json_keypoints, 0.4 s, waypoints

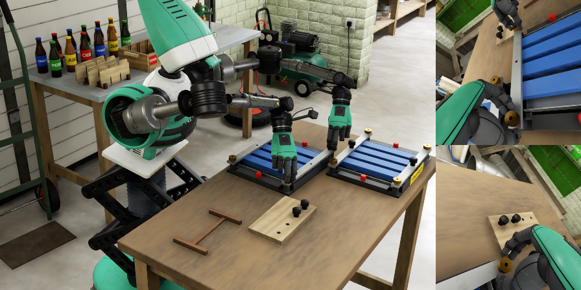R 516 -18 63, 0 0 -100, 49 -87 0, 29, tips 15 25 124, 24 68 125, 6 69 125, -10 40 63, -22 40 56. L 579 260 62, -1 1 -100, -23 97 1, 30, tips 15 -25 124, 24 -69 125, 6 -69 125, -10 -41 62, -21 -40 57. Base. Camera 994 -1469 940, -40 80 -45, 90 44 0
{"right": {"points": [516.4, -18.9, 182.6, 504.4, 2.6, 62.7, 528.4, -39.6, 62.6], "thumb": [14.9, 25.0, 124.2], "index": [23.7, 68.4, 125.3], "middle": [6.3, 68.8, 125.0], "ring": [-9.9, 40.2, 63.0], "little": [-21.9, 39.8, 56.1]}, "left": {"points": [579.8, 258.3, 181.7, 573.0, 284.0, 62.1, 584.5, 235.8, 61.4], "thumb": [15.2, -24.6, 124.4], "index": [23.9, -69.1, 124.9], "middle": [6.4, -69.1, 124.9], "ring": [-10.0, -40.7, 61.6], "little": [-21.4, -39.6, 56.9]}, "base": [0.0, 0.0, 0.000]}

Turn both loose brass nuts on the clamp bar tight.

{"right": {"points": [517.0, -19.8, 181.6, 492.7, -12.1, 61.8, 540.1, -25.2, 61.5], "thumb": [15.1, 25.5, 124.2], "index": [23.3, 68.6, 125.2], "middle": [6.3, 69.2, 124.9], "ring": [-9.9, 40.5, 65.7], "little": [-21.6, 39.6, 58.0]}, "left": {"points": [579.3, 258.5, 182.0, 557.6, 271.8, 62.1, 599.8, 245.8, 61.8], "thumb": [15.5, -25.4, 123.6], "index": [23.9, -69.2, 124.9], "middle": [6.5, -69.2, 124.8], "ring": [-10.0, -40.6, 64.4], "little": [-21.3, -39.2, 59.6]}, "base": [0.1, 0.0, 0.000]}
